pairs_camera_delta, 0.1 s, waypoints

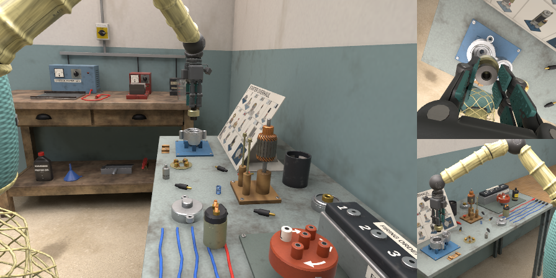R -61 -153 1170, -2 96 28, 35 27 -90, 34. Base. Camera 392, 3 -96 -29

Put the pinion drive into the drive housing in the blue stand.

position x=-4 y=+16 z=+22 rotation rx=+0.5 ry=-0.3 rz=+0.5 grip=-10 | base forward=+0 left=+0 turn_left=+0.0
